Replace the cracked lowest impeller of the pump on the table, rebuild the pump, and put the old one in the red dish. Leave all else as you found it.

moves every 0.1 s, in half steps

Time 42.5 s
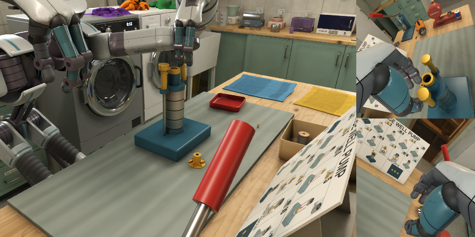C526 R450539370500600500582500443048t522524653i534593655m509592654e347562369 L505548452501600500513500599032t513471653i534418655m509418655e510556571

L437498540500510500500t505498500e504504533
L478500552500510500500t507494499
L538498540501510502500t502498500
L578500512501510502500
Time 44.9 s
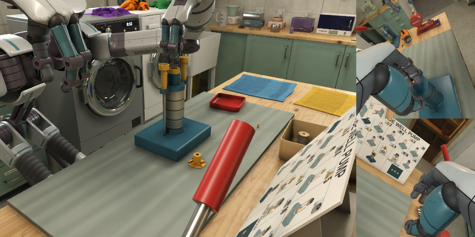C526 R450538370500600500582500443048t522523653i534593655m509592654e347562369 L500549460501600500529500596028t522466654i534418655m509417654e511559575

L579500499
L584502468
L554504451m499508498e492484455
L506504451e493486461
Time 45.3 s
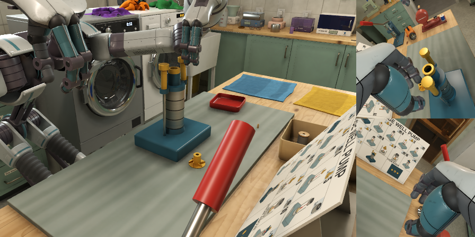C526 R451539370500600500582500443048t522524653i534593655m509592654e347562369 L513549454499600500529500596028t522466654i534418655m509418654e510558570

L449500475m500501500e498494486
L416498504e502502510
L424494535e505502535
L449496552t508496500
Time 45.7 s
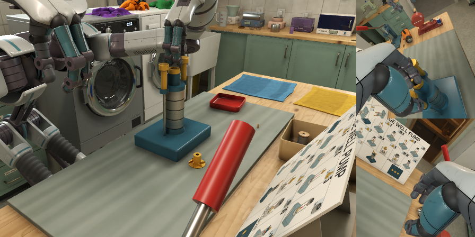C526 R451538371500600500582500443048t522524653i534593655m509592654e347563369 L500549456501600500529500596030t520468654i534418655m509418654e510557571

L506500546t504496499
L556504525
L585504489t500500499
L582502462t499501500
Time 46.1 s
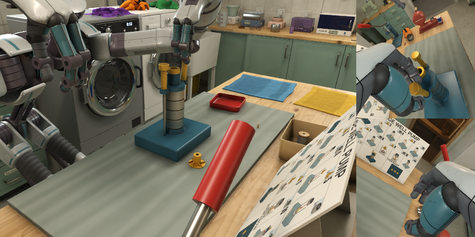C526 R450538370500600500582500443048t522524653i534593655m509592654e347562369 L509549458500600500530501595030t522466653i534415655m509415655e511559574

L541502450m499506498e492482455
L491500456m500501499
L438498480
L415496511m500499501
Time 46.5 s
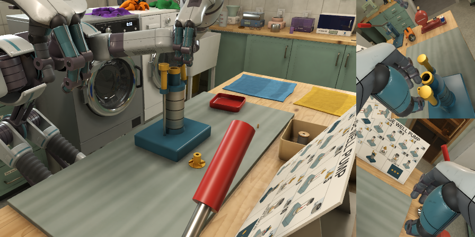C526 R450539370500600500582500443048t522523653i534593655m509592654e347563369 L506549452500600500529500596030t516469653i534418655m509418654e510557568

L431498541
L461500553t509494500
L520500544e505504540
L564502519t501499500
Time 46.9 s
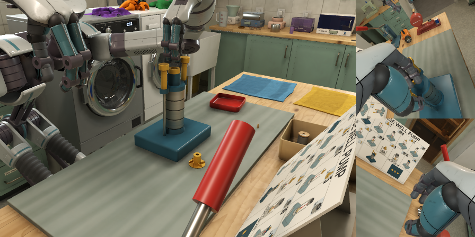C526 R450538371500600500582500443048t522524653i534593655m509592654e347563369 L502548460501600499529500596029t522466653i534418655m509416655e511559575

L585502483
L576504459m499506498
L532502450m500506498
L479500459m500502499
